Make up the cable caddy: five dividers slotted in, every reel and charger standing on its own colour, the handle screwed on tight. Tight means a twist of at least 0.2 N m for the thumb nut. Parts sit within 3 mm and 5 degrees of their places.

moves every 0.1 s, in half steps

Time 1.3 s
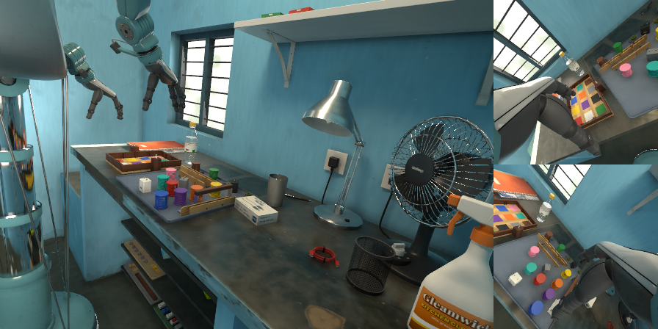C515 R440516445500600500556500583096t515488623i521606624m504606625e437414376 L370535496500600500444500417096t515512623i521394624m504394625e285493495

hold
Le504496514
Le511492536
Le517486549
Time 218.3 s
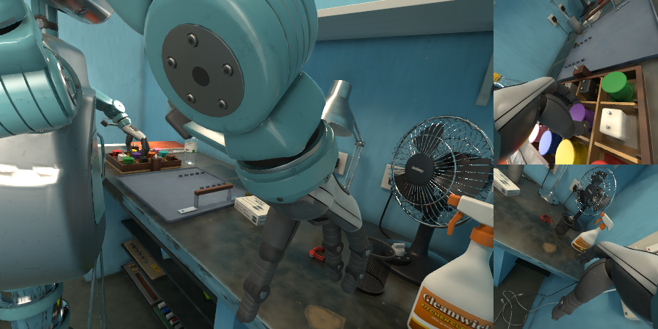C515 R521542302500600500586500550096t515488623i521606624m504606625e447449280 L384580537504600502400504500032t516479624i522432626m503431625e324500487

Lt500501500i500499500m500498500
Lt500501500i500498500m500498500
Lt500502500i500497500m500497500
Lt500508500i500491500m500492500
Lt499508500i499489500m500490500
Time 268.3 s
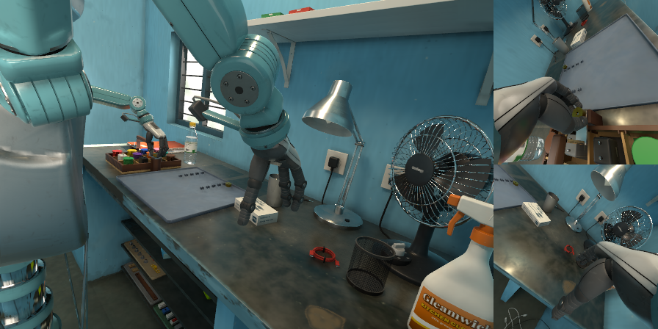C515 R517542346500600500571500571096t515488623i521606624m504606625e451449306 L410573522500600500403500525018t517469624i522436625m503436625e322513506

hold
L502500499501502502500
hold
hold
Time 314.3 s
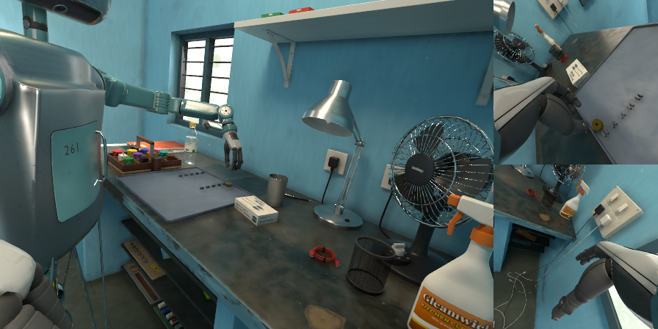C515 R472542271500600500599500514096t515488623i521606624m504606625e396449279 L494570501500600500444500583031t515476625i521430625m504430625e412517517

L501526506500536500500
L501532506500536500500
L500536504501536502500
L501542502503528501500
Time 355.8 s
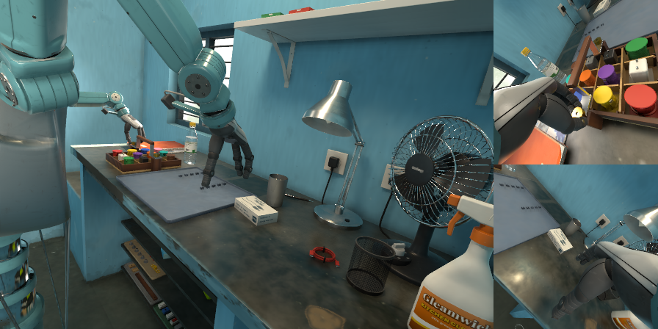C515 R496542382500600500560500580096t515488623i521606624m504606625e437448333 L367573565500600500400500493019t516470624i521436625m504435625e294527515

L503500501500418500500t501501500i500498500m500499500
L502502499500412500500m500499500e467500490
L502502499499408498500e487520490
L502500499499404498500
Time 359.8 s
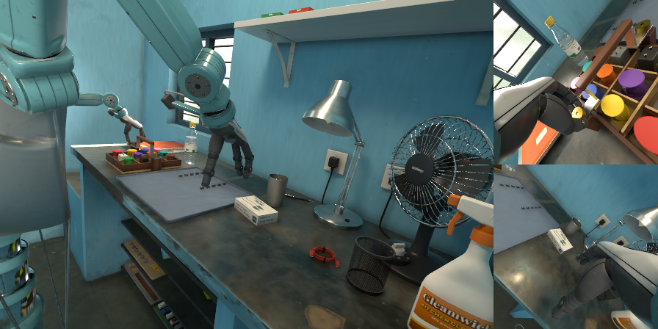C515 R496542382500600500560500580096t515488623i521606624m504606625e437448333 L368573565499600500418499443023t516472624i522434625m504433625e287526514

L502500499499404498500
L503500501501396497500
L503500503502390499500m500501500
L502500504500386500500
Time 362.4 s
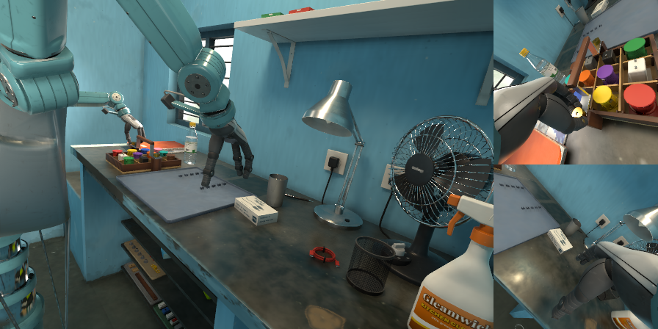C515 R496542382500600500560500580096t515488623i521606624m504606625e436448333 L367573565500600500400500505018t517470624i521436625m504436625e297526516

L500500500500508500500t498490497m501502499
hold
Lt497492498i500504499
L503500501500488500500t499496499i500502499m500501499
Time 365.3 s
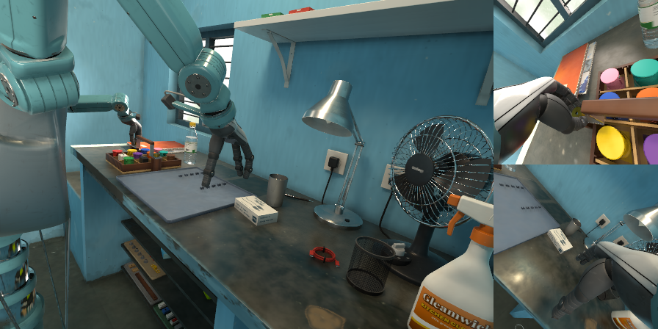C515 R496542382500600500560500580096t515488623i521606624m504606625e436448333 L368573565500600500484500401019t517468624i521434625m504433625e298532515

L497500499500608500500t499493498i499503499m501503499
L497500499500610500500t499493498i500504499e447470493
L496500502499604498500
L497498503499596498500t499492498i500505499m500504499
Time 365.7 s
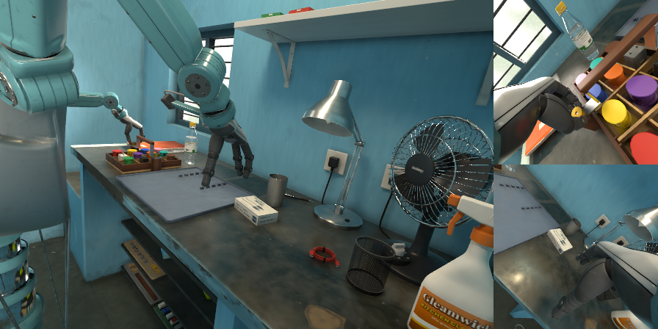C515 R496542382500600500560500580096t515488623i521606624m504606625e437448333 L368573565499600499420499441018t517468624i521435625m504434625e287527513

L499498503501592497500
L499500503501594497500
L499500503500594500500t498491498i500505499
L501500502500568500500
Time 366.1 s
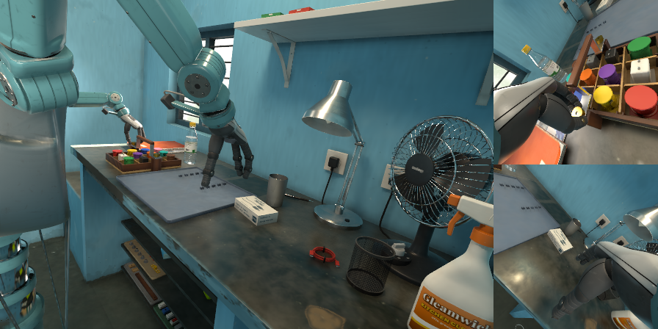C515 R496542381500600500560500580096t515488623i521606624m504606625e437448333 L367573565500600500400500502018t517468624i521436625m504435625e294528515

L501498502499532498500
hold
L503500501
L503500501t498492498i499504499
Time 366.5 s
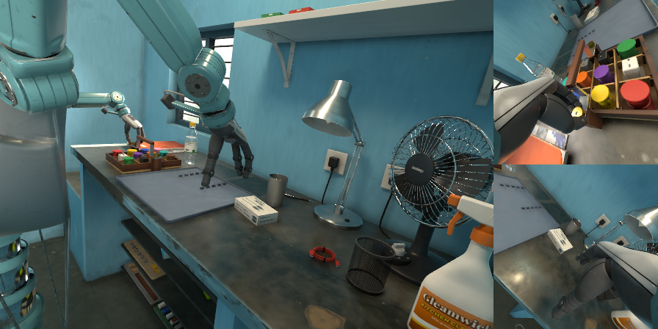C515 R496542382500600500560500580096t515488623i521606624m504606625e437448333 L367573565500600500400500509018t517468624i521436625m504435625e298527516

L503500501500484500500t499496499i500502500m500501500
L503500501500464500500t500500499i500499500m500499500
L501500502500440500500t500501500e450492491
L501500502500422500500t500501500i500498500m500498500
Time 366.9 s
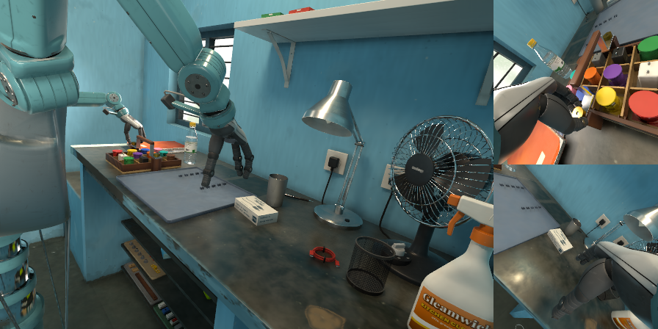C515 R496542382500600500560500580096t515488623i521606624m504606625e437448333 L367573565500600500403500477022t516470624i522434625m504433625e292527515

L502500499500412500500
L502500499500408500500
L502500499499406498500t501500500m500501500
L500500500499398498500
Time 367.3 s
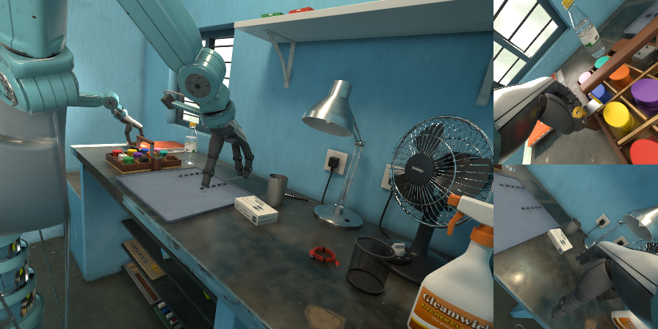C515 R496542382500600500560500580096t515488623i521606624m504606625e437448333 L367573565500600499438499422023t517471624i522433625m504433625e287526514

L500502500500390500500
L500500500502386499500
L500498500502388499500
L500498500501422502500
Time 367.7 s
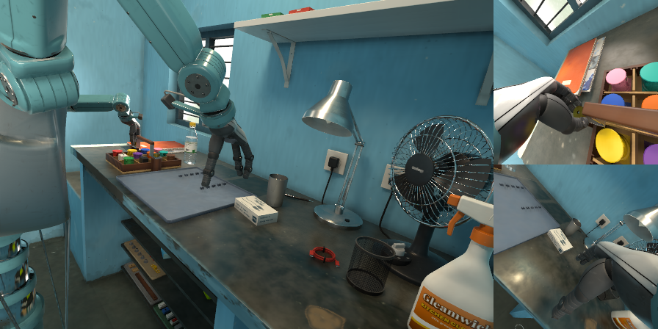C515 R496542382500600500560500580096t515488623i521606624m504606625e437448333 L368573565501600500512500401023t517471624i522432625m504433625e299531515

Li500501499
hold
L499500498500500500500
hold
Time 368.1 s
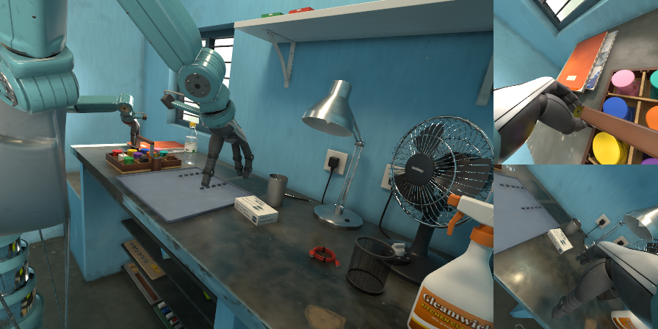C515 R496542382500600500560500580096t515488623i521606624m504606625e437448333 L367573565500600500519500402024t517471624i522432625m504433625e303532516

Lt498499500i499498500m500501500
Lt498496500m500505500
hold
Lt499496500i500498501m500499500
Lt500492498i500504500m500502499
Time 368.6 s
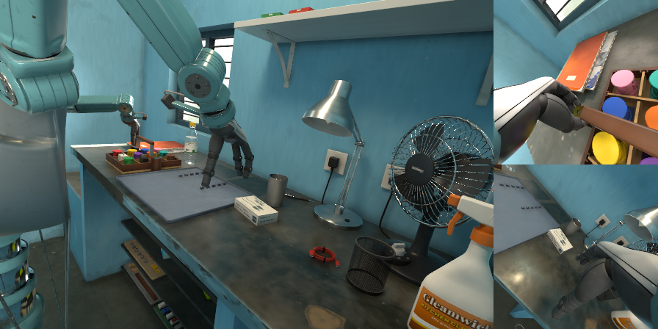C515 R496542382500600500560500580096t515488623i521606624m504606625e437448333 L368573565500600500518500402022t515469625i521429625m504435625e303532516

Lt502482493i500511497m500506497
Lt502479492i500514496m500508497
Lt502481493i499512497
Lt502478491i499513496m501508497
Lm501507497
hold
L501500502500514500500t502475490i499515496m501508497
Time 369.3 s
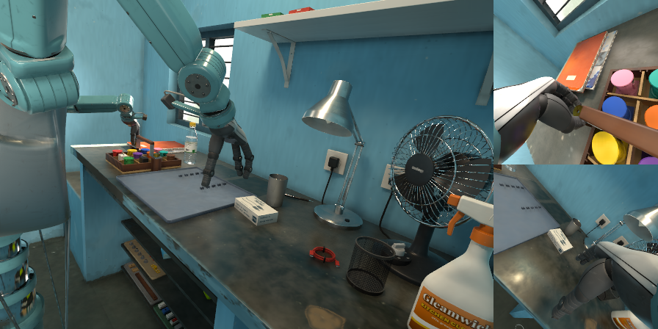C515 R496542382500600500560500580096t515488623i521606624m504606625e437448333 L368573565500600500517500402017t516467624i521432625m504437624e303532516

L499500503500534500500t503472488i499517495m501509497
L498500501500544500500t503471487i499518494m501510496
L499500503500546500500
L501500502500548500500
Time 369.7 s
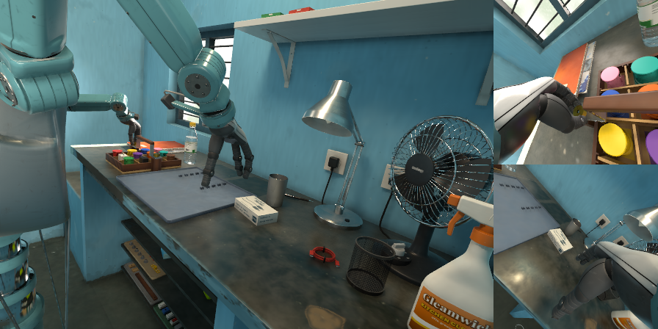C515 R496542382500600500560500580096t515488623i521606624m504606625e437448333 L367573565500600500487500401017t516467624i521433625m504437625e296531515

L501500502500548500500t503473488i500516495m500508496
L501500502499546498500t503471486i500518494m500509496
L501500502499546498500
L501500502500548500500
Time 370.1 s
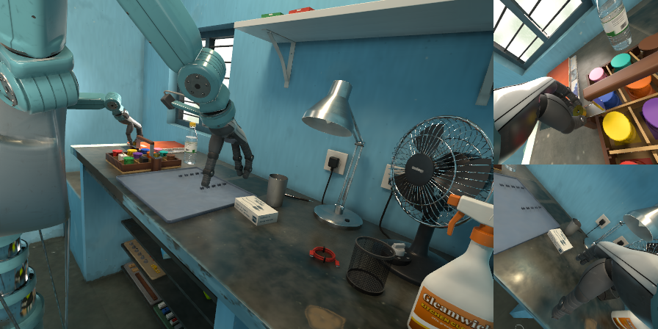C515 R496542382500600500560500580096t515488623i521606624m504606625e437448333 L367573565500600500454500411016t516466623i522433625m504437624e289529514

L501498502500546500500t503471487
L501498502499532498500
hold
hold
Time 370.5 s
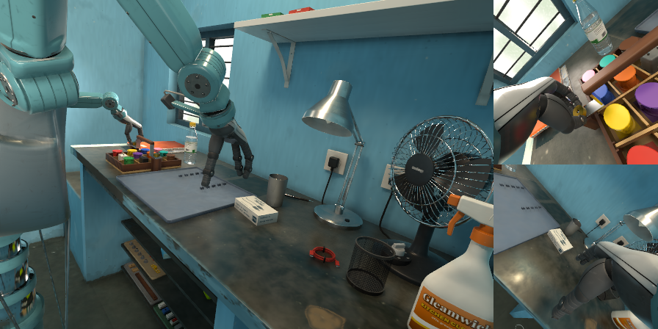C515 R496542382500600500560500580096t515488623i521606624m504606625e437448333 L367573565500600500439500421016t516466623i522433625m504438624e287528513

hold
L503500501500516500500
L503500501500534500500
L503500501500540500500
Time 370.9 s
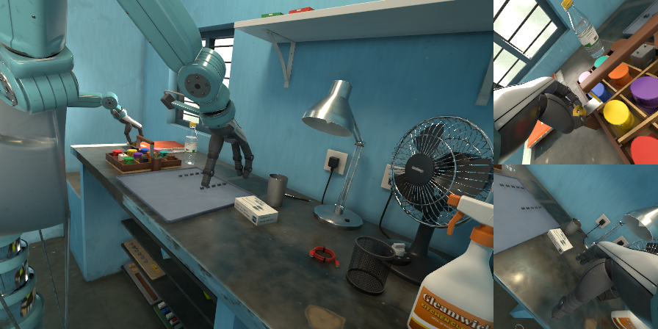C515 R496542382500600500560500580096t515488623i521606624m504606625e437448333 L367573565500600500427500431016t516466623i522433625m504438624e286527513

L503500501500542500500
L503500501500542500500
L503500501500542500500
L503500501500540500500
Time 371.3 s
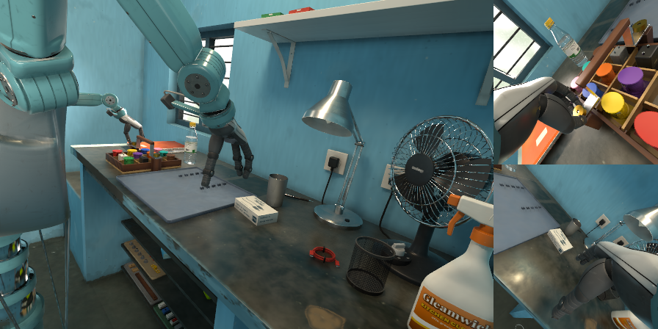C515 R496542382500600500560500580096t515488623i521606624m504606625e437448333 L367573565500600500410500456016t516466623i522433625m504438624e287527513

L504500500500538500500
L504498500500526500500
hold
hold
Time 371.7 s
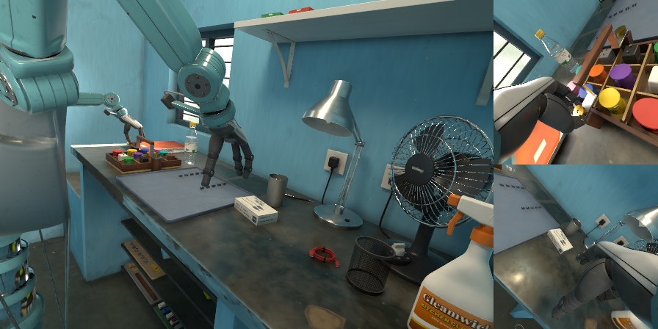C515 R496542382500600500560500580096t515488623i521606624m504606625e437448333 L367573566500600500405500470016t516466623i522433625m504438624e289527514

hold
L504500498499514498500
L504500498500530500500
L504500500500536500500
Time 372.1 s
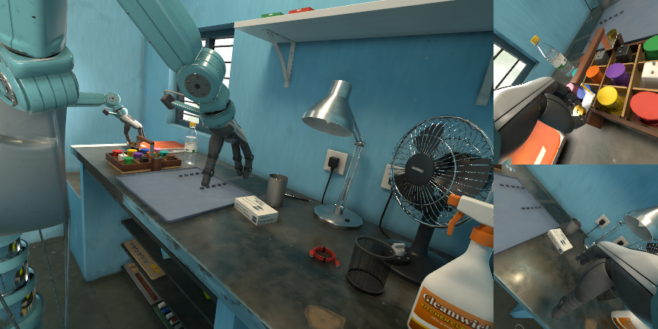C515 R496542382500600500560500580096t515488623i521606624m504606625e437448333 L367573566500600501402500483016t516466623i522433625m504438624e291528514

L504498500498536501500
L504500498498538501500
L506500498500536500500e533492510
L506498498500522500500
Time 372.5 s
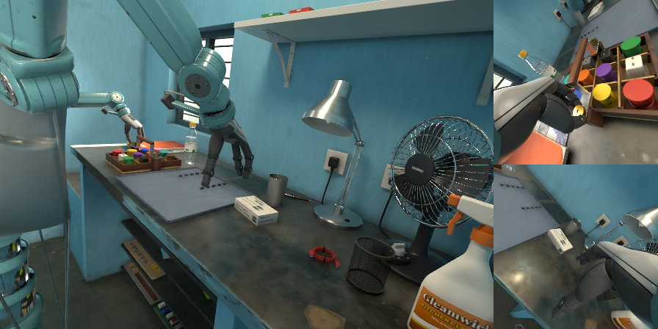C515 R496542382500600500560500580096t515488623i521606624m504606625e437448333 L367573566500600500400500507016t517466623i522433625m504438624e297527516

hold
hold
L500500500500500500500
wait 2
L502500499
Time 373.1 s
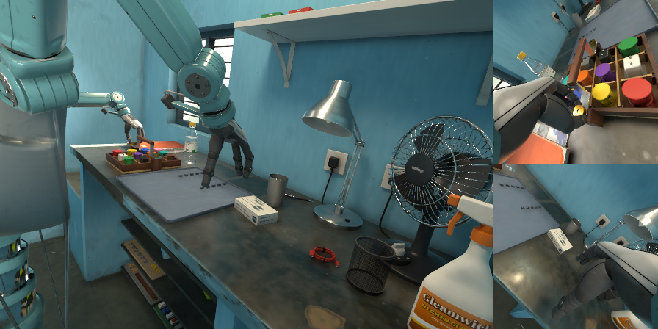C515 R496542382500600500560500580096t515488623i521606624m504606625e436448333 L367573566500600500400500508016t517466623i522433625m504438624e298527517

L500500500
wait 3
Lt500473488
Lt500486496i499508498m501504499
Lt500501500i500499500m500500501
Lm500499500
Lt500501500i500499500m500498500
Lt500501500i500499500m500498499
Lt500503500i500497500m500497500
Lt500503500i500497500m500496500
Li500498500m500497500
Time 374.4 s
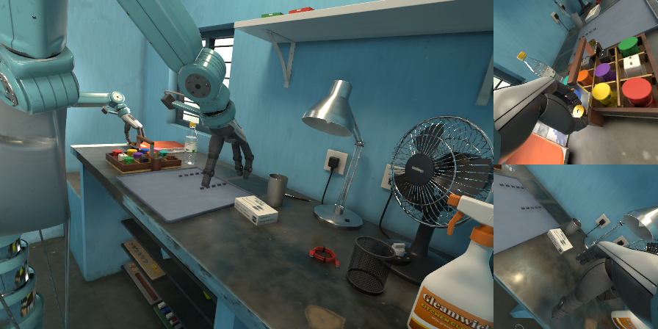C515 R496542382500600500560500580096t515488623i521606624m504606625e436448333 L367573566500600500400500508025t518471624i523428625m504433625e298527517

Lt499504500i499500500
Lt498504500i499502500m500499500
hold
Li499502500m501499500
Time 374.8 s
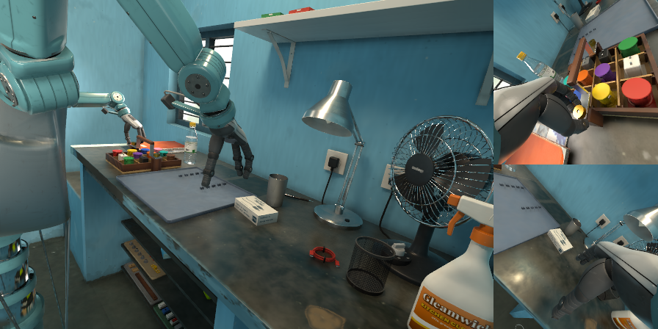C515 R496542382500600500560500580096t515488623i521606624m504606625e436448333 L367573566500600500400500508030t516475624i522429625m503431625e298527517

L502500499500488500500m501499501
L503500497500468500500
L502500495500444500500t499501500
L499500498500424500500
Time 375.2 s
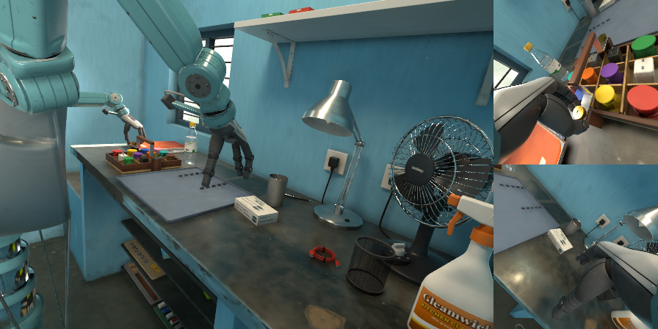C515 R496542382500600500560500580096t515488623i521606624m504606625e436448333 L367573566500600500401500486030t516475624i521430625m504430625e292527515

L499500498500414500500
L501500497499410498500
L503498497499408498500
L501500497499402498500
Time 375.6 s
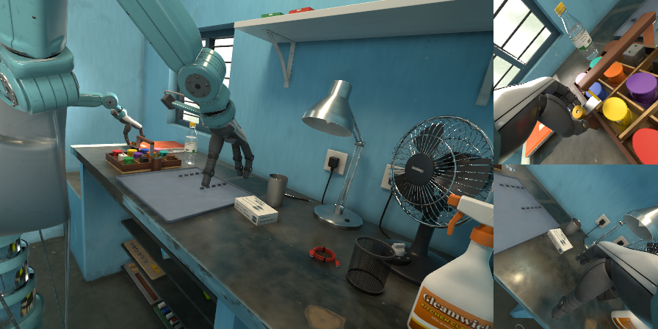C515 R496542382500600500560500580096t515488623i521606624m504606625e436448333 L367573565499600500429499429031t515476624i521430625m504430625e286527513

L502500499502394499500
L503500501502388499500
L503498501500386500500
L502498499500414500500
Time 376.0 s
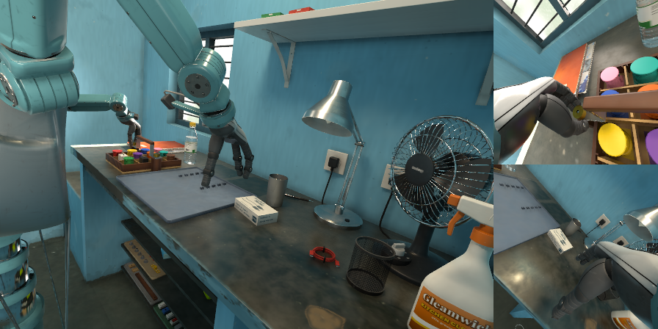C515 R496542382500600500560500580096t515488623i521606624m504606625e436448333 L367573565501600500501500400031t515476624i521430625m504430625e298531515

L502498499501458502500
hold
hold
hold
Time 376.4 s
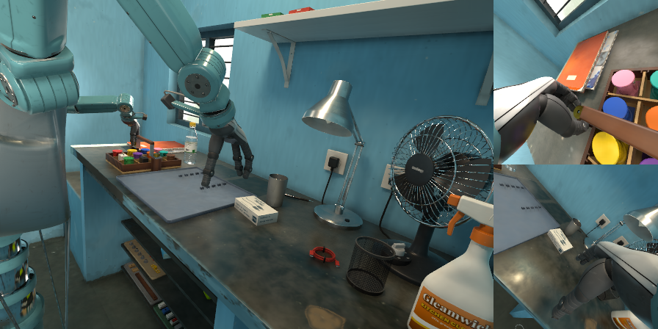C515 R496542382500600500560500580096t515488623i521606624m504606625e436448333 L367573565500600500519500402031t515476624i521430625m504430625e303532515

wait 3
L502500499
hold
hold
Li500499501m500501500
Lt500495501i500505501m500505500
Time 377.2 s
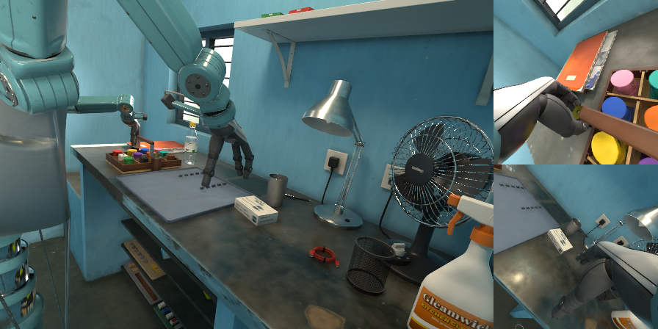C515 R496542382500600500560500580096t515488623i521606624m504606625e436448333 L368573565500600500519500402031t515476624i521430625m504431625e303532516

L498500501t500490501i500511500m500505500
Li500507499m500505499
L500502500i500501499m500506500
Lt500499499
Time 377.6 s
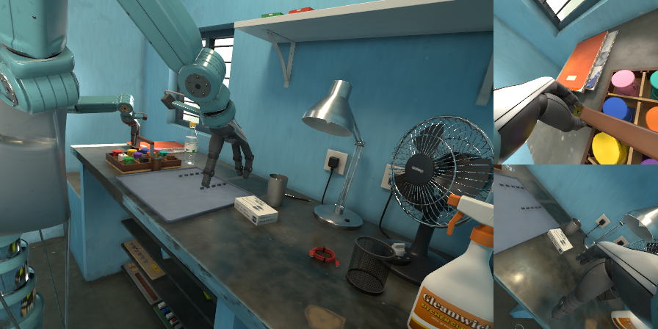C515 R496542382500600500560500580096t515488623i521606624m504606625e436448333 L368573565500600500519500402020t515469625i521433626m504436625e303532516

Lt501490497i500509498m500502499
Lt502478492i499518495m500505496
Lt504467486i499524492m500509495
Lt504466485i498525491m500510496
hold
Li499525490
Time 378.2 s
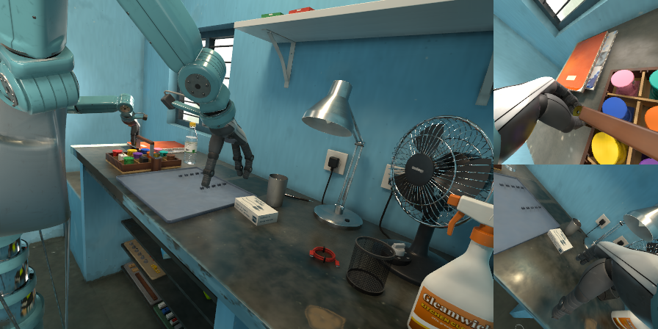C515 R496542382500600500560500580096t515488623i521606624m504606625e436448333 L368573565500600500519500402016t514467624i519434626m504438625e303533515

Lm501509496
hold
hold
L503500501500510500500t504468486i496523491m500508497
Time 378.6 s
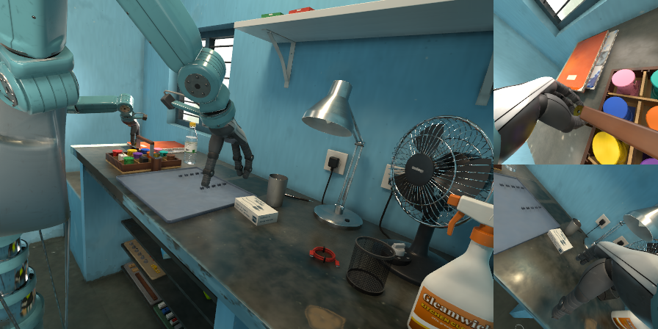C515 R496542382500600500560500580096t515488623i521606624m504606625e436448333 L367573565500600500519500402016t515467624i524435626m504438624e303532515

L503500501500526500500t504470487m500507497
L502500499500530500500i496522492
L500500500500522500500
L502500499500516500500t503471487m501506497
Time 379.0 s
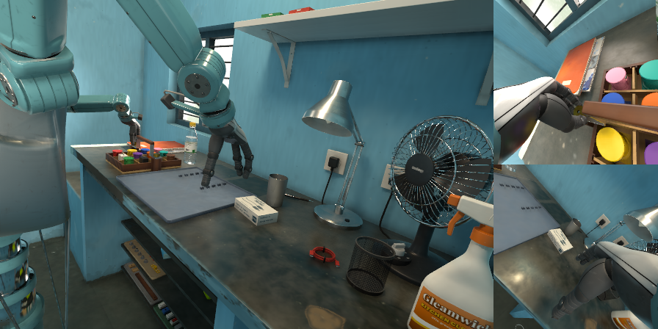C515 R496542382500600500560500580096t515488623i521606624m504606625e436448333 L367573565500600500502500400016t516467624i522434626m504439624e299532515

L503500501499514498500
L503500501499514498500
L503500501500514500500t502470487i499524491
L503500501500520500500t502469486i499525490m501507497
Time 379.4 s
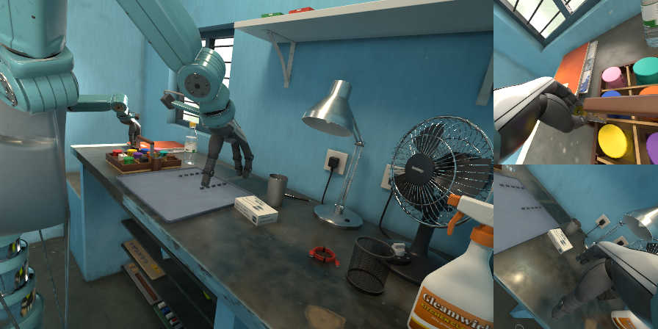C515 R496542382500600500560500580096t515488623i521606624m504606625e436448333 L367573565500600500492500400016t516467624i523434626m504439624e297531515

L503500501500528500500
L503500501500536500500
L502500499500538500500
L502500499499530498500t503468486
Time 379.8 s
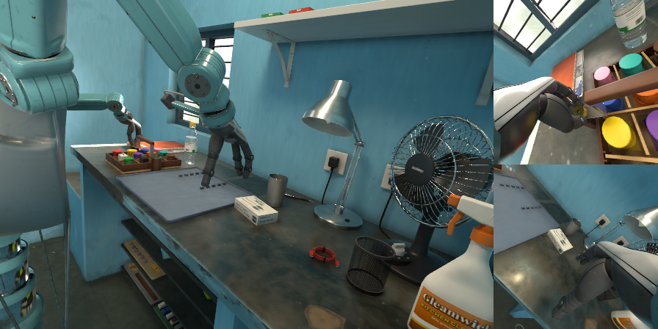C515 R496542382500600500560500580096t515488623i521606624m504606625e436448333 L367573565500600500468500405015t516467624i525436626m504438624e292530514

hold
L501498502500504500500t503468486m501508497
hold
Li494524490
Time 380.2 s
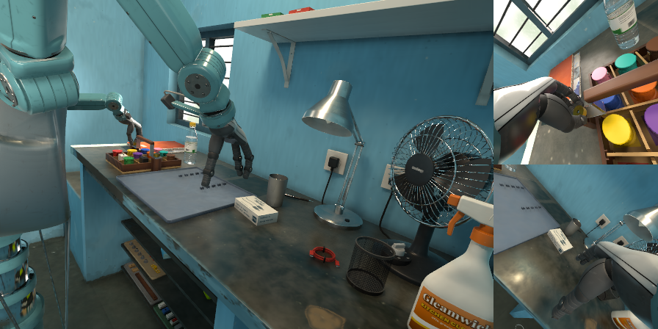C515 R496542382500600500560500580096t515488623i521606624m504606625e436448333 L367573565500600500465500406015t516467624i525436626m504438624e291530514

L503500501500508500500
L501500502500522500500
L497500503500530500500t503475491i499519494m501507497
L496500502500532500500t502477491i500517494e482486499
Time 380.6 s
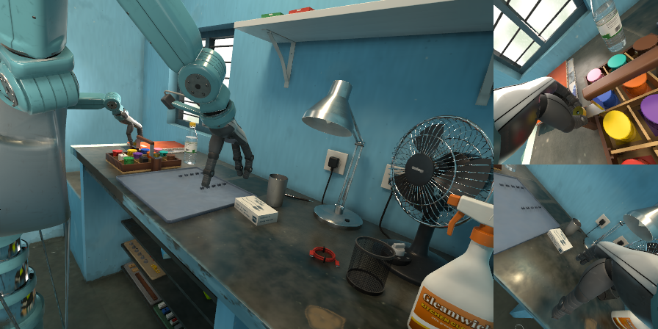C515 R496542381500600500560500580096t515488623i521606624m504606625e436448333 L367573565500600500450500413016t518468625i521435626m504437625e289529513

L498500501500524500500t500474490i500520493m501507497
Lt499472488i499522492m501508497
Lt498468485i498525490m501509496
hold
Li497525490
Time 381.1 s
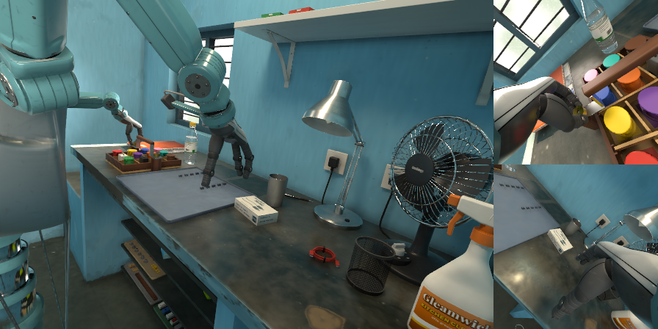C515 R496542382500600500560500580096t515488623i521606624m504606625e436448333 L367573565500600500444500417015t519467624i522435626m504438625e287528513

L501500502500510500500
L501500502500522500500
L499500503500530500500t497468485
L498500501500532500500
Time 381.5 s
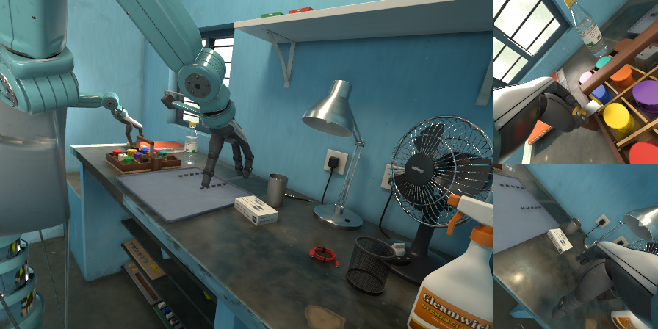C515 R496542381500600500560500580096t515488623i521606624m504606625e436448333 L368573565500600500431500427016t519467624i517435625m504437625e287527513

L497500503500524500500
L497500503500512500500t495468486m501510496
hold
Lt493468486
Lt495469486
Lt495485495i502512497m500505498
Lt500500499i500499500m500499500
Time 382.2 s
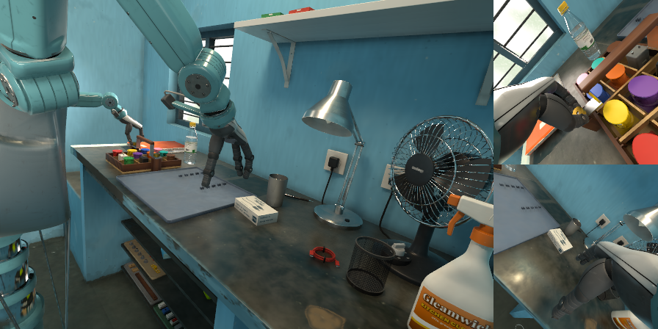C515 R496542382500600500560500580096t515488623i521606624m504606625e436448333 L368573565500600500426500433016t521467624i517435626m504437625e286527513

Lt500501500
Lt499501500i499499500m500498500
L498500501t499501500i499499500m500498500
Lt499502500i499497500m500497500
Lt496507499i501495499m500496500
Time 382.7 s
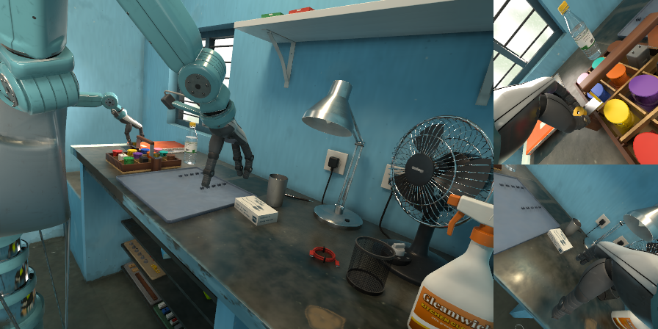C515 R496542382500600500560500580096t515488623i521606624m504606625e436448333 L367573565500600500426500433023t521471625i516431626m504434625e286527513

Lt494507499
Lt495504500i503500500
Li503502500
Lt499499500
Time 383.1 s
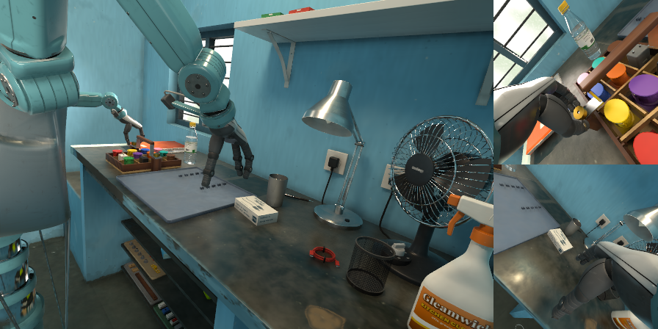C515 R496542382500600500560500580096t515488623i521606624m504606625e436448333 L367573566500600500426500433031t516477624i519429625m504431625e286527513

hold
L500500500500484500500i501501500
L499500498500460500500
L501500497500444500500
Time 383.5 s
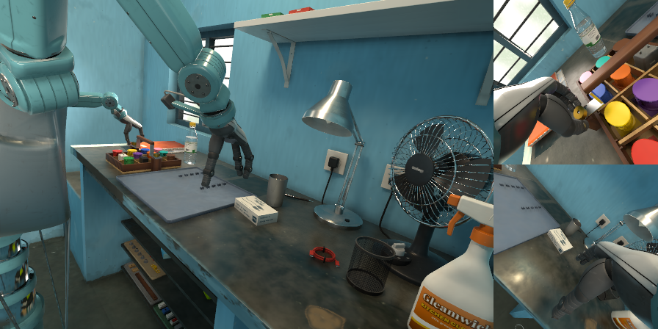C515 R496542382500600500560500580096t515488623i521606624m504606625e436448333 L367573565500600500435500424030t516476624i521431625m504431625e286527513

L502500499500438500500
L502500499500436500500
L500500500500436500500
L500500500500454500500
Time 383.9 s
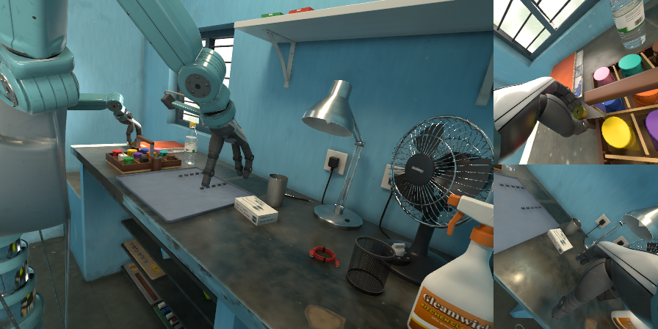C515 R496542382500600500560500580096t515488623i521606624m504606625e436448333 L367573565501600500476500403029t515476624i521431625m504431625e292530514

L500500500501478502500
hold
hold
Lt500501500
Lt500495500i500505500m500505500
